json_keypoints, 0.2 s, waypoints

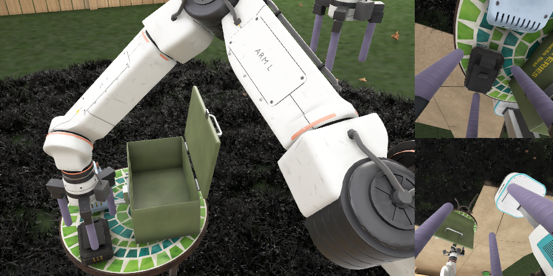R 508 -42 939, 0 0 -100, -30 -95 0, 116. L 495 559 607, 0 0 -100, 50 -87 0, 102. Camera -131 514 1254, 77 -29 -57, -35 -94 1
{"right": {"points": [507.6, -42.2, 1058.8, 528.4, 22.8, 938.9, 487.0, -106.7, 938.6]}, "left": {"points": [495.6, 559.5, 727.0, 525.7, 506.5, 607.0, 465.0, 612.3, 607.1]}}

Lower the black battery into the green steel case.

{"right": {"points": [508.2, -41.6, 1058.4, 528.5, 23.6, 938.6, 488.1, -106.3, 938.2]}, "left": {"points": [496.6, 560.5, 692.3, 525.7, 506.9, 572.3, 466.1, 613.3, 572.3]}}
